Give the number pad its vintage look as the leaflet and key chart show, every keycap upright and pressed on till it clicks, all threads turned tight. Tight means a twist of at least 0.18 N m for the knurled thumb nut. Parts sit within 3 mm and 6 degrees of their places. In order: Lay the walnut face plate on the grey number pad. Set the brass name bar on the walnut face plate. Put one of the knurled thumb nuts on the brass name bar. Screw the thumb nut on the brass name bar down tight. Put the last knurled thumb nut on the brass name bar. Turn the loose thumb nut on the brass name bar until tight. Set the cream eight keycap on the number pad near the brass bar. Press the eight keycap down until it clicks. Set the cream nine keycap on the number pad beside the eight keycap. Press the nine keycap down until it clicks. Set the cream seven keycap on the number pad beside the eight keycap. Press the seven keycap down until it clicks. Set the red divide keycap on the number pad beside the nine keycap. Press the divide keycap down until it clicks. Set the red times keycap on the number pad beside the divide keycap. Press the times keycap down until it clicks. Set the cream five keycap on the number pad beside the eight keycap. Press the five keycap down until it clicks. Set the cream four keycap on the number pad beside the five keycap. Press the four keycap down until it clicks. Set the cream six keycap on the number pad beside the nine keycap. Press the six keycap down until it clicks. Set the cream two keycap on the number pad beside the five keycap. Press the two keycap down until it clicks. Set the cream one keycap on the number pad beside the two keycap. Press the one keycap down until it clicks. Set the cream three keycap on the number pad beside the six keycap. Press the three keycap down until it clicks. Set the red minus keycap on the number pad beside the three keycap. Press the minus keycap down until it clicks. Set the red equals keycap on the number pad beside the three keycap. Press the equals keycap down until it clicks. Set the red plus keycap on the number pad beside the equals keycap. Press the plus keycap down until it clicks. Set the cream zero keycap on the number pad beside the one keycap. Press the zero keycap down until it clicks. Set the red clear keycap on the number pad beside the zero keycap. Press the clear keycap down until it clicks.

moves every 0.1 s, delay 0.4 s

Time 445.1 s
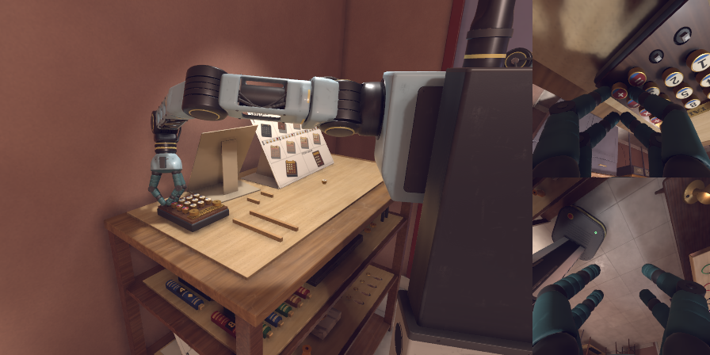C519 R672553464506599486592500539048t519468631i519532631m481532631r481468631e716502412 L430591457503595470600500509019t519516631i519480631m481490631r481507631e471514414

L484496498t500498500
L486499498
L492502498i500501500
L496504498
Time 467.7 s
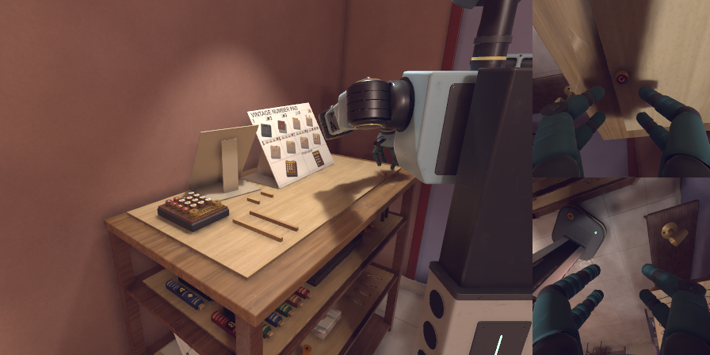C519 R677553508509599488582500558048t519468631i519532631m481532631r481468631e731502466 L624591554519597516437500577040t519528631i519472631m481472631r481528631e555542496

L500517499500502500500
L500522499t500496500m500505500
L499520499t500496500i500506500m500505500r500495500
L499514499500501500500t500496500i500506500m500505500r500495500
Lt500496500i500506500m500505500
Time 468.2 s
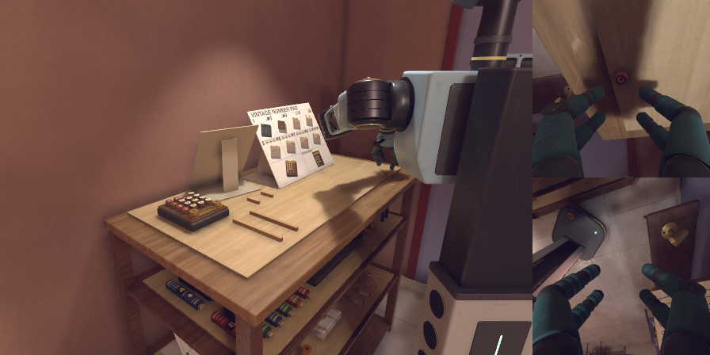C519 R677553508509599488582500558048t519468631i519532631m481532631r481468631e731502466 L624592554519597516437500578039t519528631i519473631m481472631r481528631e555542496

Lt500496500i500506500m500505500r500495500
Lt500496500i500506500m500505500r500495500
Lt500496500i500506500m500505500
Lt500496500i500506500m500505500r500495500
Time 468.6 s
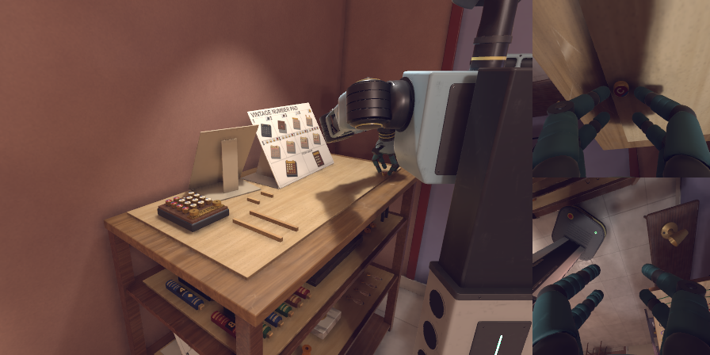C519 R677553508509599488582500558048t519468631i519532631m481532631r481468631e731502466 L624599554519597515438500579026t519522631i519480631m481478631r481522631e556545495

Lt500501500i500500499m500505500r500496500
Li500500499m500505500r500496500
L499500499m500505500r500495500
Lm500505500
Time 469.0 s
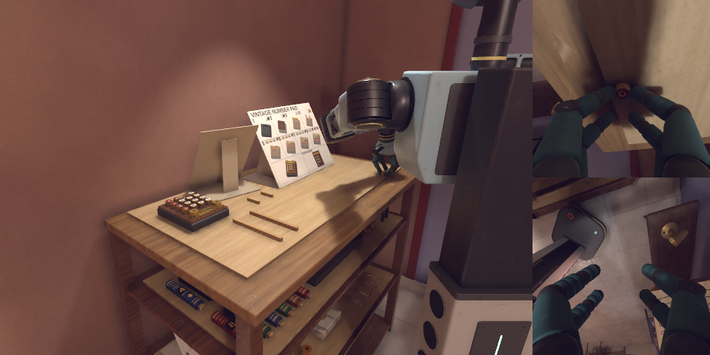C519 R677553508509599488582500558048t519468631i519532631m481532631r481468631e731502466 L624599554519597515439500579017t519518631i519485632m481484631r481516631e556545495

Lm500505500r500495500
Lm500505500r500495500
hold
Lt500498500i500504499m500503499r500498499
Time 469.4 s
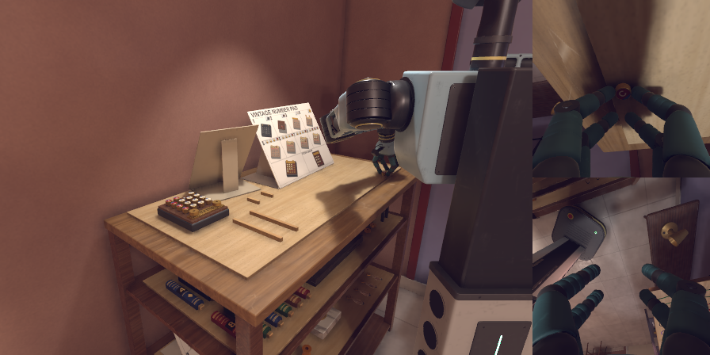C519 R677553508509599488582500558048t519468631i519532631m481532631r481468631e731502466 L624599554519597515439500579018t519519631i519485631m481489631r481512631e556545495

Lt500493498i500511496m500510495r500491495
Lt500488495i500518492m500517490r500484491
Lt500487495i500520491m500519489r500482490
hold
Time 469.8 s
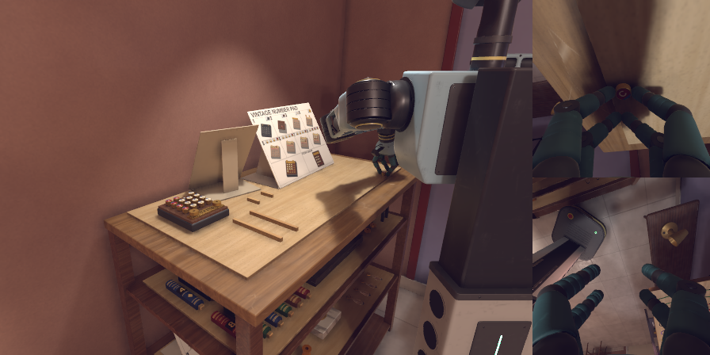C519 R677553508509599488582500558048t519468631i519532631m481532631r481468631e731502466 L624599554519597515439500579018t519519631i519485631m481494632r481508631e556545495

hold
hold
L499498499
L499496499
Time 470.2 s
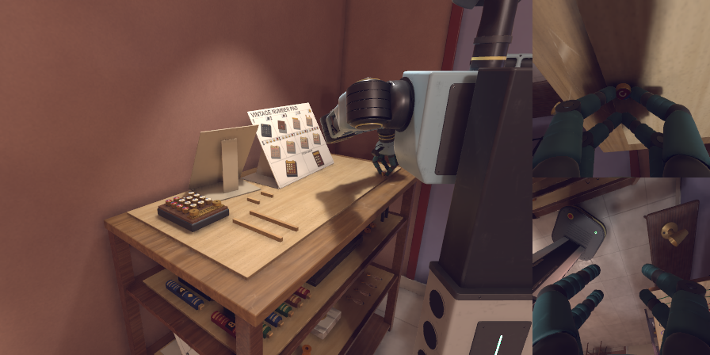C519 R677553508509599488582500558048t519468631i519532631m481532631r481468631e731502466 L624600554519597515439500579013t519517630i519487631m481495630r481506630e556545495

L493493496499498500500
L483490492498496500500
L467488485497492501500
L449488477495489502500
L435488470494486502500
L426489465493484503500
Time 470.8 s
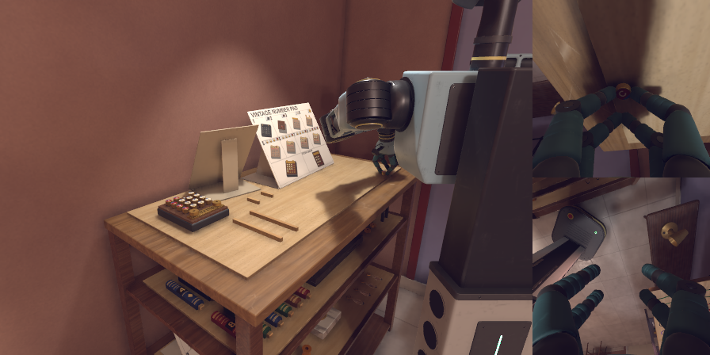C519 R677553508509599488582500558048t519468631i519532631m481532631r481468631e731502466 L624599554519597515438500579013t519517630i519487631m481495630r481506630e556545495

L423490462493484503500
L422490459493484503500
L422490458494485504500
L423490457495486504500
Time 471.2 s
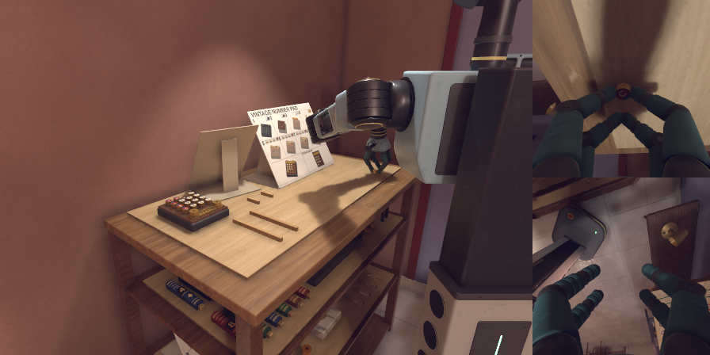C519 R677553508509599488582500558048t519468631i519532631m481532631r481468631e731502466 L611595548516598513430502571013t519517630i519487631m481495630r481506630e542545493

L424489456495487504500
L425488455496487503500
L426488453496488503500
L426487452497488503500
